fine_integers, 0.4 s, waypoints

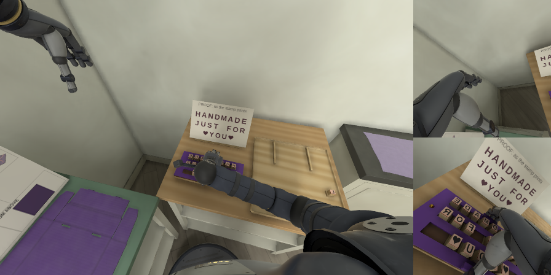R 463 -94 32, 5 0 -100, 90 -44 5, 96, tips 18 -24 117, 20 119 116, 3 119 120, -13 119 114, -28 107 100. L 538 202 474, 0 0 -100, -100 0 0, 96, tips 15 12 123, 21 -106 124, 4 -106 125, -13 -107 122, -28 -104 102. Base. Camera 127 -16 665, 63 -13 -77, -21 -98 0
46322,-9430,3201,26408,16489,721,9600,1800,-2433,11677,2021,11945,11556,316,11890,11965,-1259,11920,11426,-2790,10733,10028,53795,20224,47444,22214,-22204,-17,9600,1509,1198,12309,2107,-10566,12423,400,-10620,12530,-1252,-10689,12155,-2813,-10439,10221,0,0,0

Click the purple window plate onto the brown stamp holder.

46172,-9476,4644,26391,16481,698,9600,2117,-2907,11342,1988,12419,11170,304,12338,11596,-1305,12425,11071,-2793,11156,9696,53670,20266,47441,22219,-22205,-3,9600,1510,1197,12309,2107,-10566,12423,400,-10620,12529,-1252,-10689,12155,-2813,-10439,10221,2,-4,-1
